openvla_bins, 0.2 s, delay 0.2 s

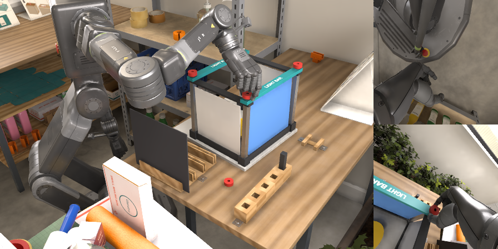R 173 -87 1120, 6 84 54, 64 38 -66, 13, tips 19 27 124, 15 66 125, 6 45 62, -10 43 55, -22 43 50. L -361 139 2050, -7 16 98, -33 -93 13, 27, tips 15 -17 124, 15 -76 126, 7 -44 74, -10 -40 66, -21 -39 59. Base. Camera 1629, -5 -83 -56

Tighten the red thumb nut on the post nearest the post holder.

128 128 128 128 128 128 58 128 124 128 128 131 128 128 128 129 128 127 129 128 128 128 128 128 128 128 128 128 72 128 128 128 128 128 128 128 128 128 128 128 128 128 128 128 128 128 128
